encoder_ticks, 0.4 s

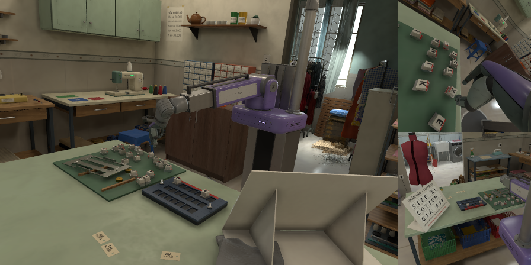R joints 9 80 112 -36 -88 105, 606 -197 83, 0 0 -100, -33 -94 0, 14, tips 15 25 122, 15 71 123, 6 37 86, -9 31 78, -18 32 71. Torso joints 668. Base. Camera 1357 856 518, -68 -68 -27, -72 69 8
2146,2958,112,1638,1046,3238,14,15,25,122,15,71,123,6,37,86,-9,31,78,-18,32,71,668,0,0,2048

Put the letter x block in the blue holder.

2148,2947,116,1634,1051,3246,14,15,25,122,15,71,123,6,37,87,-8,31,78,-18,33,71,668,0,0,2048
